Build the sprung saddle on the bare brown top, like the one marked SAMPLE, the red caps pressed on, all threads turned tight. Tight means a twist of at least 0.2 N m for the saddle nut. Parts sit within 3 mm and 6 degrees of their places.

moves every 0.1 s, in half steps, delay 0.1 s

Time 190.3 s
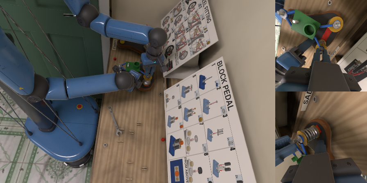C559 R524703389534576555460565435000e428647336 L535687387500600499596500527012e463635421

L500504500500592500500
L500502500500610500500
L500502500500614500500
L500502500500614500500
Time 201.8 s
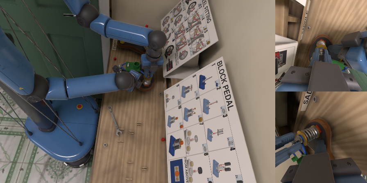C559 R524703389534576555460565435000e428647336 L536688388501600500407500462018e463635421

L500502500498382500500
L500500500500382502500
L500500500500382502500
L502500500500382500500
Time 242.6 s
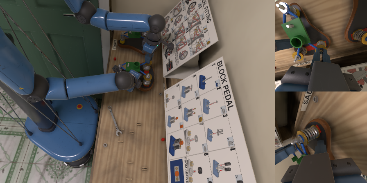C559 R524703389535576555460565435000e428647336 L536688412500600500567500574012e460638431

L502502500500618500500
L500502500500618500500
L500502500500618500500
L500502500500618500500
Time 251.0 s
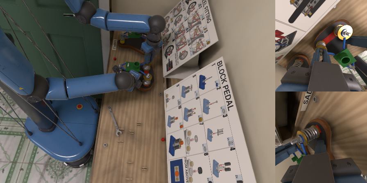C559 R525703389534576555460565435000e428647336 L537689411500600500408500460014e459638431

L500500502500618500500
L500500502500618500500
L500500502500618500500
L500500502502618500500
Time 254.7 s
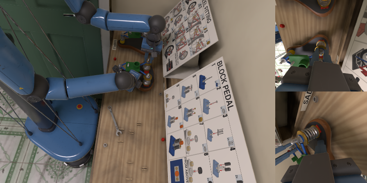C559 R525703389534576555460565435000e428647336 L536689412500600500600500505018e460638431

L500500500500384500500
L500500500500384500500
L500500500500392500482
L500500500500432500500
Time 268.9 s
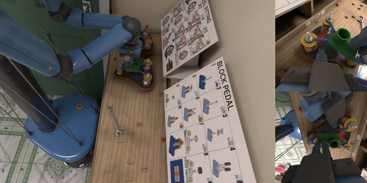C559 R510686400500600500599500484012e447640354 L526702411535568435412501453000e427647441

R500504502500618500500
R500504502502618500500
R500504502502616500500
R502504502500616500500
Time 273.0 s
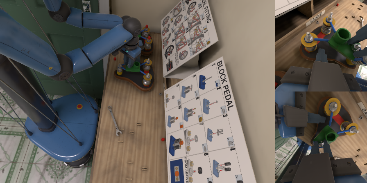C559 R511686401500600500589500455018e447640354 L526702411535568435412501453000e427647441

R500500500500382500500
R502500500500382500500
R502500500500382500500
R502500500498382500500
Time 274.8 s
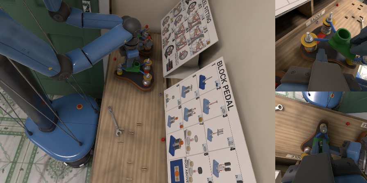C559 R511686401501600500467500594013e447640354 L526702411535568435412501453000e427647441

R500500500500616500500
R500500502500616500500
R500500502500618500500
R500500502502618500500
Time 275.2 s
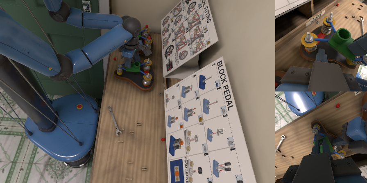C559 R511686401500600499551500586013e447640354 L526702411535568435412501453000e427647441

R500500502502618500500
R500500502502618500500
R500500502500618500500
R500500502500618500500
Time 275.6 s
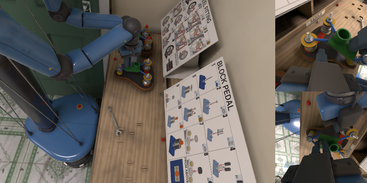C559 R511686401500600500599500515013e447640354 L526702411535568435412501453000e427647441

R502500502502618500500
R502500502502618498500
R502500502500618498500
R502500502500618500500
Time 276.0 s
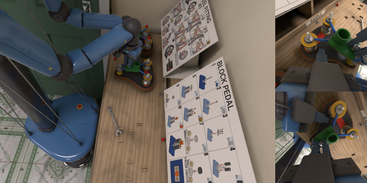C559 R510686401500600500574500432013e447640354 L526702411535568435412501453000e427647441

R502500502500618500500
R502500502500618498500
R502500502500618498500
R502500502502618500500
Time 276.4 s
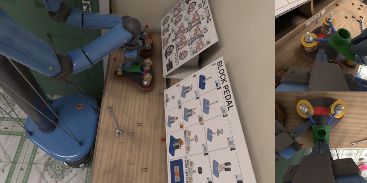C559 R510686401500600500494500400013e447640354 L526702411535568435412501453000e427647441

R502500500502618500500
R502500500500618500500
R502502500500618500500
R502502500500618498500
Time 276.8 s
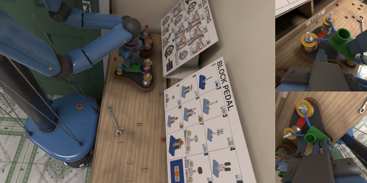C559 R510686401500600500418500442013e447640354 L526702411535568435412501453000e427647441

R502500500500618498500
R502502500500618500500
R502502500500620500500
R500502500500612498510
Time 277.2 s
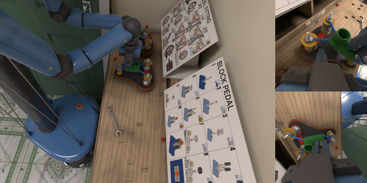C559 R511687401500600500404500527013e447640354 L526702411535568435412501453000e427647441

R500500500500568498504
R500500500500524500500
hold
hold
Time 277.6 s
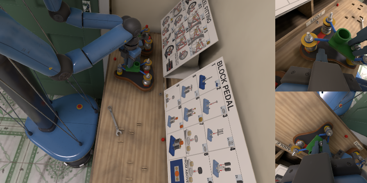C559 R511687401500600500424500565023e447640354 L526702411535568435412501453000e427647441

hold
hold
hold
R502502500500450500500
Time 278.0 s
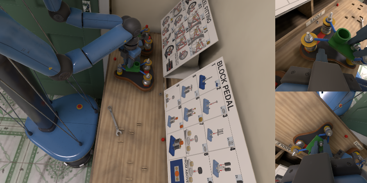C559 R510687401500600500424500565017e447640354 L526702411535568435412501453000e427647441

R502502500500400500500
R502500500500384500500
R500500500500382500500
R500500500500382500500
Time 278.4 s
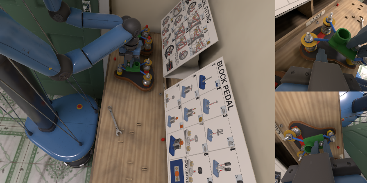C559 R510687401500600500401500489017e447640354 L526702411535568435412501453000e427647441

R502500500500382500500
R502500500500382500500
R502500502498382500500
R500500502498382500500
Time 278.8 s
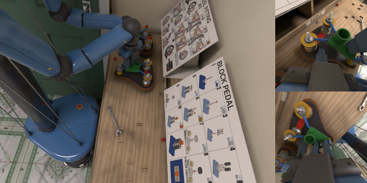C559 R511687401501600500446500416017e447640354 L526702411535568435412501453000e427647441

R500500500500382500500
R500500500500382502500
R502500500498382500500
R502500500500382500500
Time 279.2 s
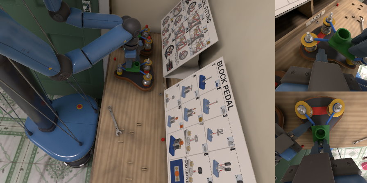C559 R511687401501600500532500405017e447640354 L526702411535568435412501453000e427647441

R500500500500382500500
R500500500498382500500
R500500500498382500500
R502500500500382500500
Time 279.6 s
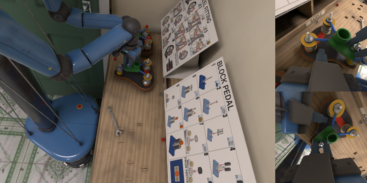C559 R510687401501600500594499465017e447640354 L526702411535568435412501453000e427647441

R502500500500382500500
R502500500498382500500
R502500500498380500500
R500500500500382500500
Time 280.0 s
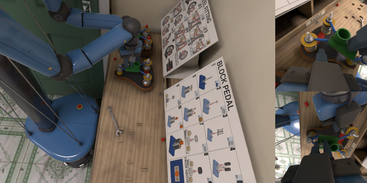C559 R511687401501600500586500551017e447640354 L526702411535568435412501453000e427647441

R500502500500382502500
R500502500500382500500
R502500500500382500500
R502500500498382500500
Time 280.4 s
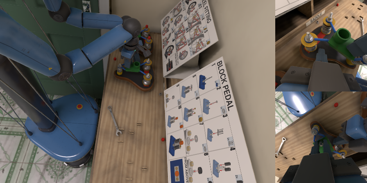C559 R510687401500600500514500599017e447640354 L526702411535568435412501453000e427647441

R502500500500390500490
R500500500500432500500
R500500500500476500500
hold
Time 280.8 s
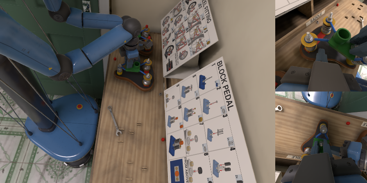C559 R511687401500600500462500593017e447640354 L526702411535568435412501453000e427647441

hold
hold
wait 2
R502500500500550500500
R502500500500598500500
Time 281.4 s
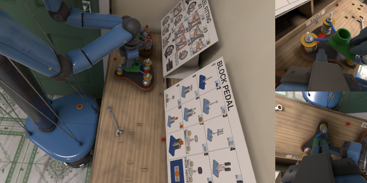C559 R511687401500600500467500594012e447640354 L526702411535568435412501453000e427647441

R502500500500616500500
R502500502500618500500
R500500502500618500500
R500500502502618500500
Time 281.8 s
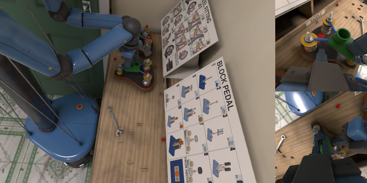C559 R510687401500600499551500586012e447640354 L526702411535568435412501453000e427647441

R502500500502618500500
R502500500500618500500
R502500502500618498500
R502500502500618498500
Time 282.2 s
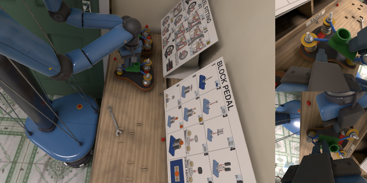C559 R510687401500600500599500514012e447640354 L526702411535568435412501453000e427647441

R502500502502618500500
R502500502502618500500
R502500502500618500500
R502500502500618500500
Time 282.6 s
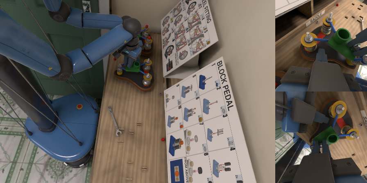C559 R510687401500600500573500432012e447640354 L526702411535568435412501453000e427647441

R502500500500618498500
R502500500502618498500
R502500500502618500500
R502500502500618500500
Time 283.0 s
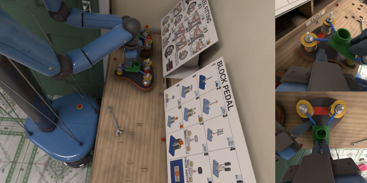C559 R510687401500600500493500400012e447640354 L526702411535568435412501453000e427647441

R502500502500618500500
R502500502502618498500
R502500500502618498500
R502500500500618500500
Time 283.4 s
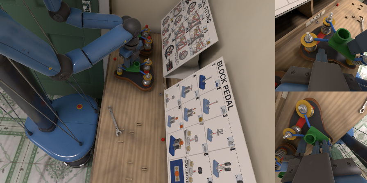C559 R510687401500600500418500443012e447640354 L526702411535568435412501453000e427647441

R502500500500618500500
R502500500500618498500
R502500500500618498500
R502500502502610500510
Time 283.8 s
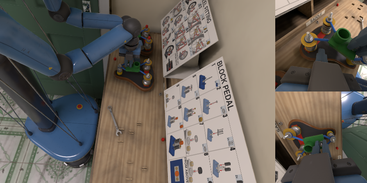C559 R510687401500600500404500528012e447640354 L526702411535568435412501453000e427647441

R502500502500568500506
R502500500500524498500
hold
R500502500500500500500
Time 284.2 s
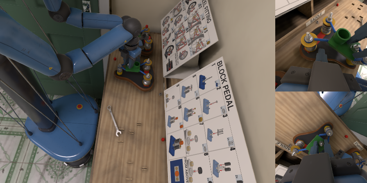C559 R511687401501600500423501564021e447640354 L526702411535568435412501453000e427647441

hold
hold
hold
R500500500500450500500
R500500500500402500500
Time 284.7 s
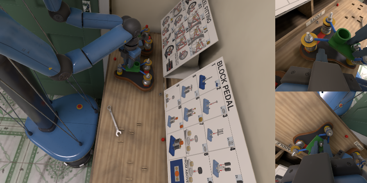C559 R511687401500600500420500561018e447640354 L526702411535568435412501453000e427647441

R500500500500384500500
R502500500500382500500
R502500500498382500500
R502500500498382500500
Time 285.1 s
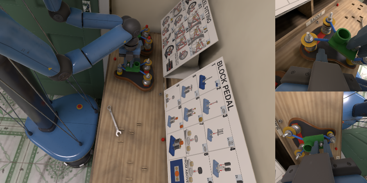C559 R511687401501600500402501478018e447640354 L526702411535568435412501453000e427647441

R500500502500382502500
R500500500500382502500
R502500500500382500500
R502502500500382500500
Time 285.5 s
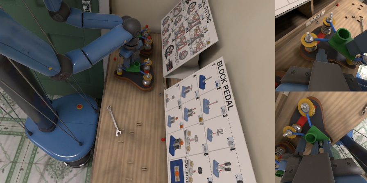C559 R510687401500600500456500410018e447640354 L526702411535568435412501453000e427647441

R500500500498382500500
R500500500498382500500
R502500500500382500500
R502500500500382500500
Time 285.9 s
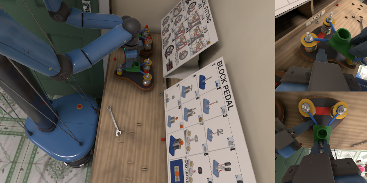C559 R510687401500600500542500409018e447640354 L526702411535568435412501453000e427647441

R500500500500382500500
R500500500500382500500
R502500500498382500500
R502500500498382500500
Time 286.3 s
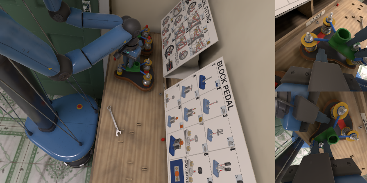C559 R510687401501600500597500476018e447640354 L526702411535568435412501453000e427647441

R500500502500382500500
R500500500500382500500
R502500500498382500500
R502500500498382500500
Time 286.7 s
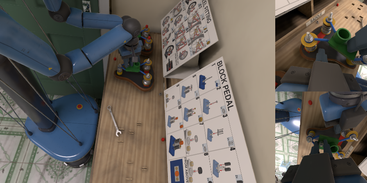C559 R510687401501600500580500560018e447640354 L526702411535568435412501453000e427647441

R500500500500382500500
R500502500500382500500
R502502500500382500500
R502500500500390500489
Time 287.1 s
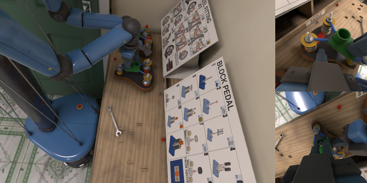C559 R510687401501600500503500600018e447640354 L526702411535568435412501453000e427647441

R500500500500432500500
R500500500500476500500
hold
hold
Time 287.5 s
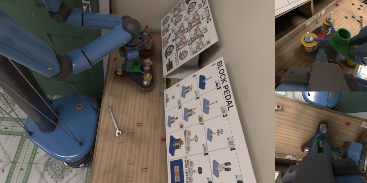C559 R510687401501600500462500593014e446640354 L526702411535568435412501453000e427647441

hold
hold
hold
R502500502500548500500
R502500502500598500500
